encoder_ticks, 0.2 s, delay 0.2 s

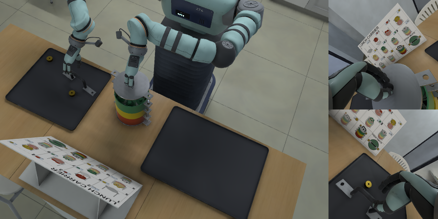R joints 104 96 -99 120 -139 64 -121, 543 -350 103, 0 0 -100, 97 -24 0, 27, tips 13 20 104, 20 59 105, 6 59 105. L joints 116 24 -68 82 107 -126 136, 569 -72 230, 0 1 -100, -97 -23 -1, 13, tips 13 -26 105, 20 -51 105, 6 -52 105. Torso joints 136. Base. Camera 1118 222 1125, -48 -13 -87, -40 91 8
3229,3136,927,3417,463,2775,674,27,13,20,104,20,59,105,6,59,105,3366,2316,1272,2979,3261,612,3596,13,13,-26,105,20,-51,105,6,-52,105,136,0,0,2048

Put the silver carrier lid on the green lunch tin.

3229,3137,927,3417,463,2774,674,26,13,20,104,20,58,105,6,60,105,3353,2313,1265,2989,3244,624,3600,0,13,-35,102,20,-47,104,5,-47,104,136,0,0,2048
